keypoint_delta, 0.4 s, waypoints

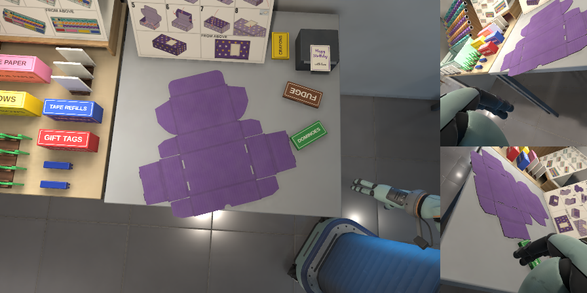R 404 846 24, 0 100 0, -83 0 56, 81, tips 13 -10 103, 18 89 104, 3 90 105. L 194 789 -251, 0 100 0, 83 0 -56, 81, tips 13 10 103, 18 -89 104, 3 -90 105. Base. Camera 1745, 0 98 19, 100 0 0

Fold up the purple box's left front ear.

R500501501500499501500500501 L500500502 B537605397
